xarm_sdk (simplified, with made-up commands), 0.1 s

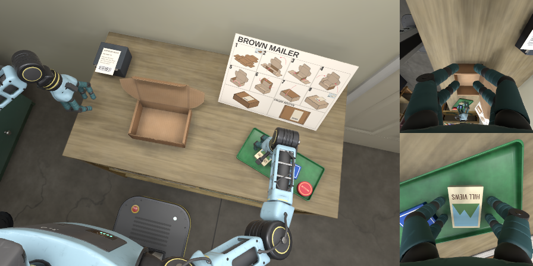R 493 -462 840, 0 0 -100, 60 80 0, 73, tips 19 -45 131, 19 44 131, -19 44 131, -19 -45 131. L 488 210 1017, 1 -31 -95, 100 4 0, 25, tips 19 20 131, 19 -21 131, -19 -21 131, -19 21 131. Base. Camera 238 -248 1840, 27 6 -96, 22 -97 0
right.set_servo_cartesian([493.3, -462.3, 839.6, -179.9, -0.2, 143.5])
right.set_gripper_position(553)
right.move_thumb(18.5, -44.6, 131.1)
right.move_index(18.6, 44.2, 131.4)
right.move_middle(-18.6, 44.3, 131.1)
right.move_ring(-18.6, -44.5, 131.3)
left.set_servo_cartesian([488.0, 210.0, 1016.7, -180.0, 17.8, 92.4])
left.set_gripper_position(189)
left.move_thumb(18.6, 20.2, 130.6)
left.move_index(18.6, -20.7, 131.0)
left.move_middle(-18.6, -20.6, 130.7)
left.move_ring(-18.6, 20.6, 131.0)
base.move(0.0, 0.0, 0.0)

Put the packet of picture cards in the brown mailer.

right.set_servo_cartesian([493.3, -462.1, 839.3, -179.9, -0.2, 143.5])
right.set_gripper_position(413)
right.move_thumb(18.5, -32.6, 131.1)
right.move_index(18.6, 33.2, 131.4)
right.move_middle(-18.6, 32.3, 131.1)
right.move_ring(-18.6, -33.5, 131.3)
left.set_servo_cartesian([488.0, 209.8, 1016.7, -180.0, 17.9, 92.4])
left.set_gripper_position(188)
left.move_thumb(18.6, 20.2, 130.5)
left.move_index(18.6, -21.3, 131.2)
left.move_middle(-18.6, -21.4, 130.9)
left.move_ring(-18.6, 20.5, 130.9)
base.move(0.2, 0.0, 0.0)
